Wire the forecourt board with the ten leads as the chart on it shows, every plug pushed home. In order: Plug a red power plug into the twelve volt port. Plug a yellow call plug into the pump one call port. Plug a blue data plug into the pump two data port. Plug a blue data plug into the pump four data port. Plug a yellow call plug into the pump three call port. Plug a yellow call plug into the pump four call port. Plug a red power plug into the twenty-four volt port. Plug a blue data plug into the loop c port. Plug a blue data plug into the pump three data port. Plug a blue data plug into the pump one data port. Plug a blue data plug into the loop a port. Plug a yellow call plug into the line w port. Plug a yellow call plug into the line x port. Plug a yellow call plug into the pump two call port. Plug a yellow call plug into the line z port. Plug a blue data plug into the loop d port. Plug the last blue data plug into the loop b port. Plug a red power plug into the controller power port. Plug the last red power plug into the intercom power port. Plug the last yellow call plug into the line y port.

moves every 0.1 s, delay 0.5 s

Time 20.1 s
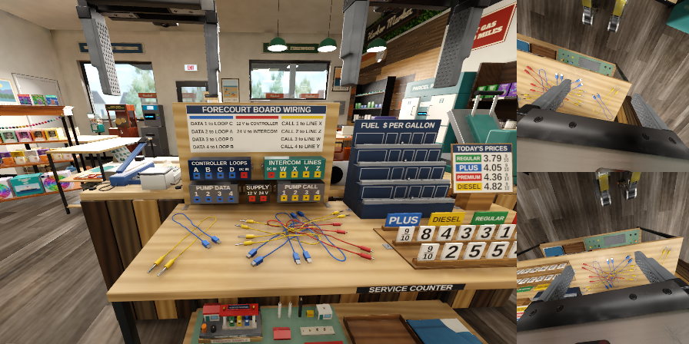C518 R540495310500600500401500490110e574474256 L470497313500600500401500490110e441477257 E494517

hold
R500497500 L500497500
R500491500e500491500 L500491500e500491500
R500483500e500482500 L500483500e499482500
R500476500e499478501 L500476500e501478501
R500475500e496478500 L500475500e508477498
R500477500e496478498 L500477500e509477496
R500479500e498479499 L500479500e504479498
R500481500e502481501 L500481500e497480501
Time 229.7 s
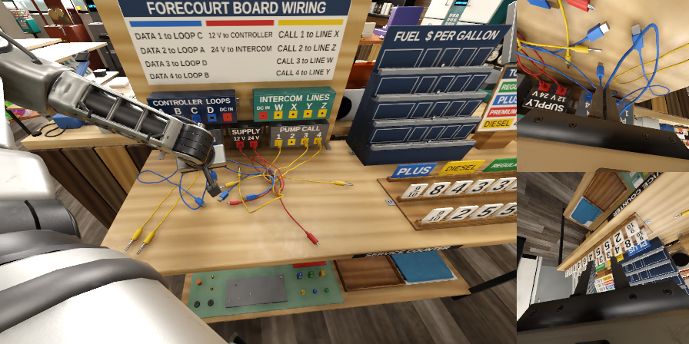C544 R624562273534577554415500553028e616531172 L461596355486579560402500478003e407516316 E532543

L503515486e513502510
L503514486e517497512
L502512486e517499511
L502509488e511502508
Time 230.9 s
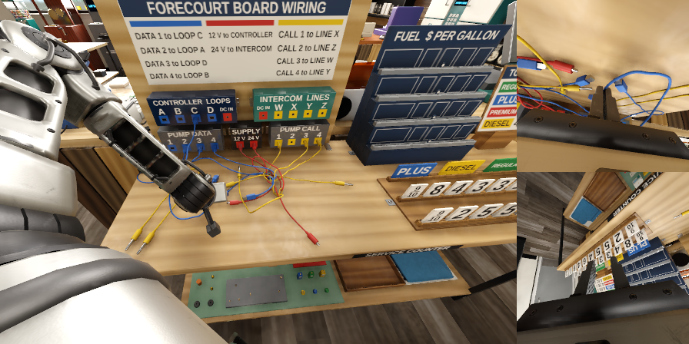C544 R624562273534577554415500553028e617530173 L463613341489579561401500483003e420520325 E532543

L500497501
L499494502
L499490504
L499489509
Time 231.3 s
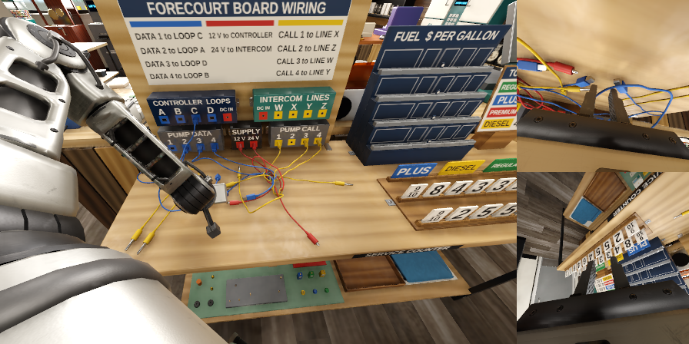C544 R624562273534577554415500553028e616531173 L463613341489579561401500483023e421520326 E532543

L499490514501500500503
L498494520502501500500
L497498522
L497500519501501500500
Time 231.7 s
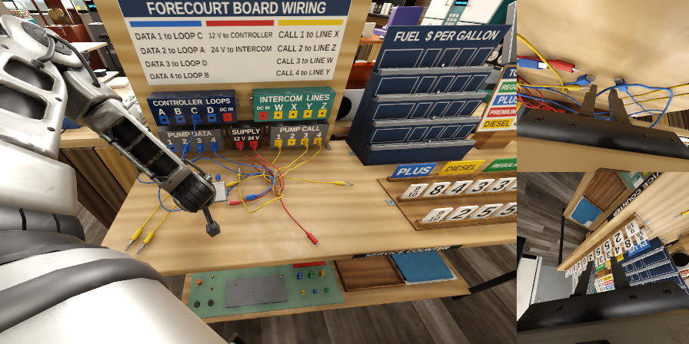C544 R624562273534577554415500553028e616531172 L463612341489579561401500483023e420519325 E532543

L498501515502501501500
L500501509
L500500504
hold
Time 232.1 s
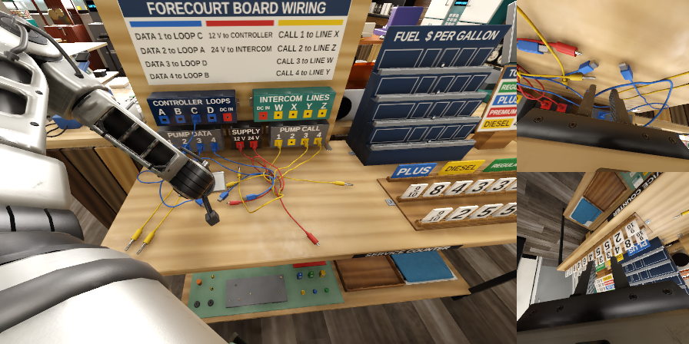C544 R624562273534577554415500553028e616531173 L463608346490578561401500483026e416516322 E532543

hold
hold
hold
hold
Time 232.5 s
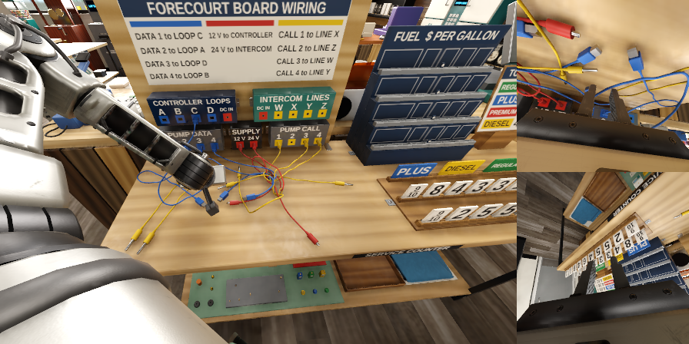C544 R624562273534577554415500553028e616531172 L462608354490577563401500485026e416516322 E532543

hold
L501498501498500500500
L502495503496501499500
L503492506494502499500e497488494
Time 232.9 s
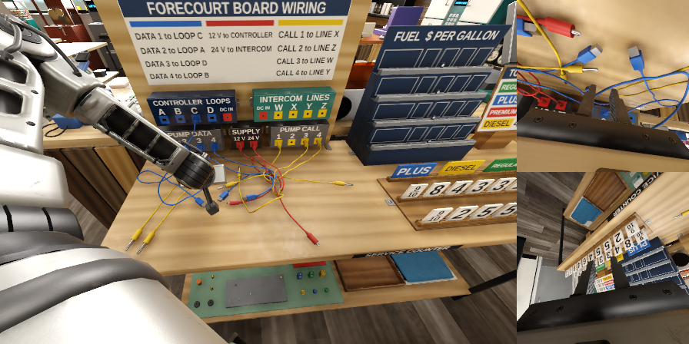C544 R624562273534577554415500553028e616531172 L462608354490577563401500485026e415516322 E532543

L504490509490502499500
L505490512487503499500
L505493514486504498500
L505497516485504498500
L505499517485504499500
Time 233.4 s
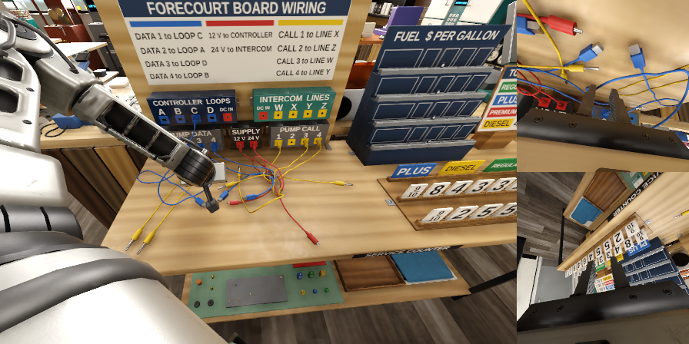C544 R624562273534577554415500553028e616531172 L462607355491578561401500485026e414515321 E532543

L505500517486503499500
L503501513489503499500
L503501509492502499500
L502501505495501500500
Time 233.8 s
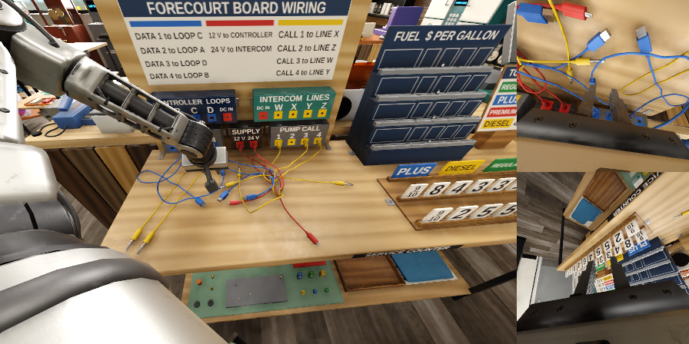C544 R624562273534577554415500553028e616531173 L464603360495588547401500490026e415508318 E532543

L501500503498501500500
hold
hold
hold
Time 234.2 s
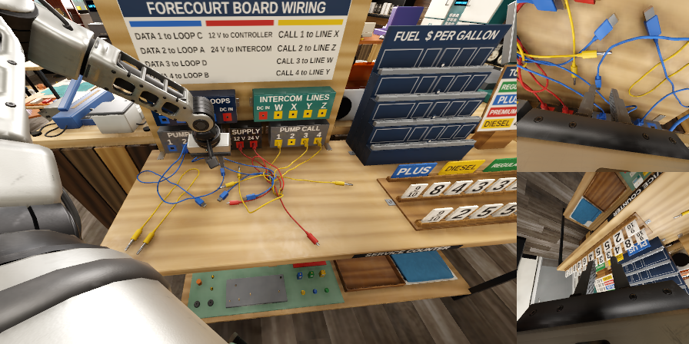C544 R624562273534577554415500553028e616531172 L466603367498596529400500495026e420505320 E532543

hold
hold
hold
L501501499501499500500
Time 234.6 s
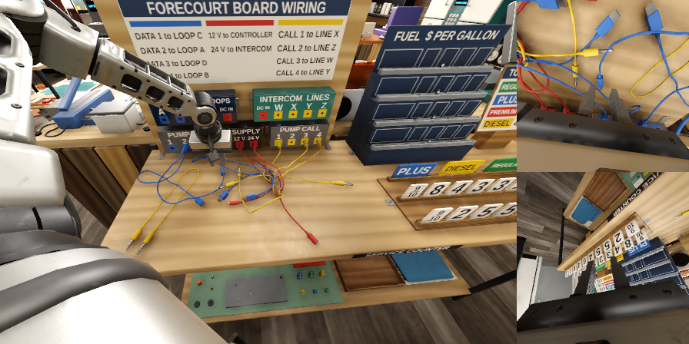C544 R624562273534577554415500553028e616531173 L466603368499597524400500496026e421506321 E532543

L501502499504498500500
L502504499506496501500
L502505498509494501500e513493503
L503507497512493501500e516496505
L504507496514492502500
L504508496515492502500
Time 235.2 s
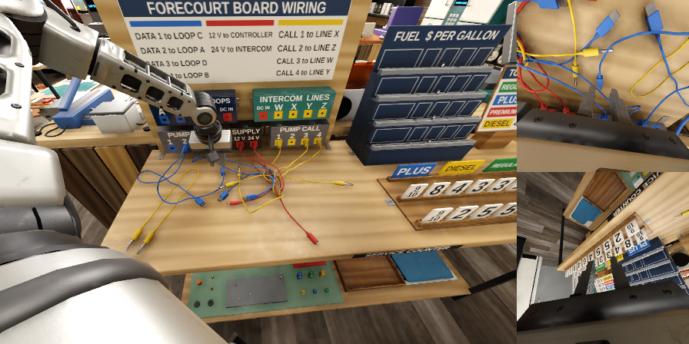C544 R624562273534577554415500553028e616531173 L467604368499597525400500496026e421506321 E532543

L504508498515492502500
L504508499514492503500
L503509501513493503500
L501510504512495503500
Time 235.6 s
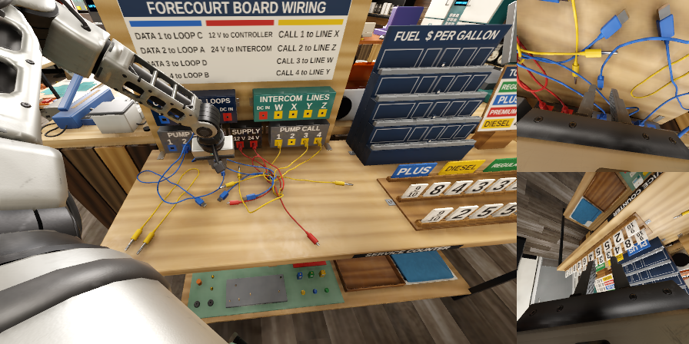C544 R624562273534577554415500553028e616530173 L468606367495593537401500488026e425503323 E532543

L499512507510497502500
L498512510508499502500e517512507
L497510511505500502500e521504505
L496507511503500501500e523498503
